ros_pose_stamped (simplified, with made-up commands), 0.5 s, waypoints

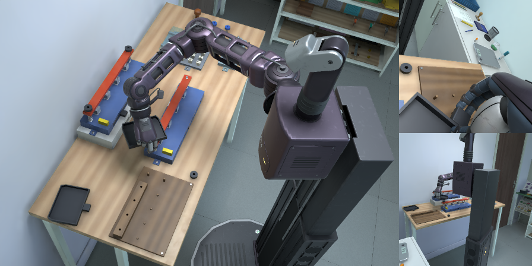R 436 -162 141, 3 -6 -100, -33 94 -7, 20, tips 12 23 105, 20 55 106, 5 55 105, -8 36 47, -18 35 43. Base. Camera 405 624 1284, -9 -59 -80, -100 5 8
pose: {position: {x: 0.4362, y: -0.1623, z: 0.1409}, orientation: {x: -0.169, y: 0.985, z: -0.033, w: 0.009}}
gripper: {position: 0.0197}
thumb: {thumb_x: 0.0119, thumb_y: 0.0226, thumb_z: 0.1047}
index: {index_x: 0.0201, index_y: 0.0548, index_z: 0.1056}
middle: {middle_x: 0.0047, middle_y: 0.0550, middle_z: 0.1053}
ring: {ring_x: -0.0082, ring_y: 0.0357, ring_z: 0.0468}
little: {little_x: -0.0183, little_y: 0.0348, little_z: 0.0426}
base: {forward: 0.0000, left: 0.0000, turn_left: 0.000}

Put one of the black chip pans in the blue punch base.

pose: {position: {x: 0.2877, y: -0.2025, z: 0.1181}, orientation: {x: -0.442, y: 0.896, z: -0.035, w: 0.018}}
gripper: {position: 0.0050}
thumb: {thumb_x: 0.0135, thumb_y: 0.0417, thumb_z: 0.0987}
index: {index_x: 0.0183, index_y: 0.0448, index_z: 0.1027}
middle: {middle_x: 0.0044, middle_y: 0.0455, middle_z: 0.1016}
ring: {ring_x: -0.0083, ring_y: 0.0359, ring_z: 0.0465}
little: {little_x: -0.0180, little_y: 0.0349, little_z: 0.0426}
